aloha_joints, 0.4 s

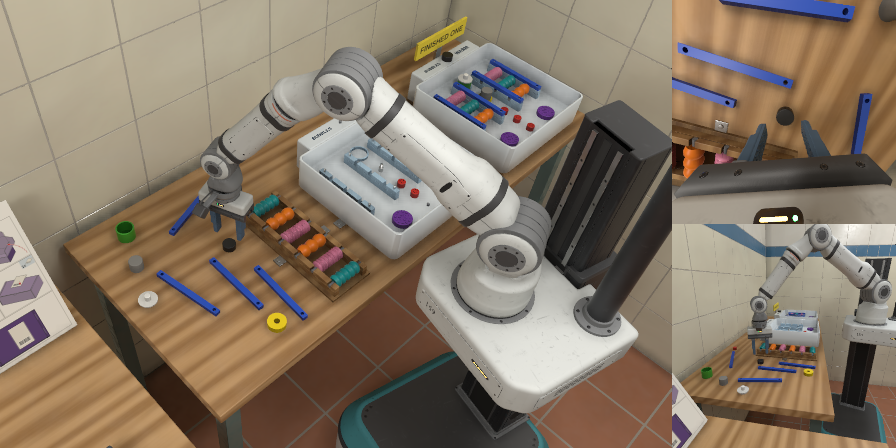R joints 53 52 91 0 38 91, 411 -474 62, -1 1 -100, 58 -81 -1, 48. Torso joints 553. Base. Camera 796 485 1255, -38 -54 -75, -85 51 7
[0.933, 0.911, 1.586, -0.002, 0.658, 1.587, 0.44, 0.553, 0.000, 0.000, 0.000]

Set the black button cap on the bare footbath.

[0.935, 0.941, 1.580, 0.009, 0.621, 1.568, 0.44, 0.553, 0.000, 0.000, 0.000]
